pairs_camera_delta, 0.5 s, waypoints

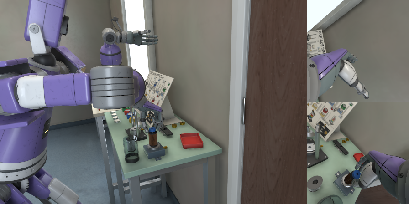R -6 110 880, 7 96 28, 81 -22 54, 34, tips 15 22 124, 24 71 125, 6 71 125, -10 40 66. L -6 -353 1103, 95 -2 -31, -31 1 -95, 96, tips 15 12 123, 21 -106 124, 4 -106 125, -13 -107 122. Base. Camera 473, -8 -96 -28

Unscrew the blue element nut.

R: position x=+1 y=-1 z=+0 rotation rx=+4.7 ry=+57.2 rz=+16.7 grip=-1 thumb thumb_x=+0 thumb_y=-1 thumb_z=+0 middle middle_x=+0 middle_y=-1 middle_z=+0 ring ring_x=+0 ring_y=+0 ring_z=+0 | L: position x=+0 y=+0 z=+0 | base forward=+0 left=+0 turn_left=+0.0
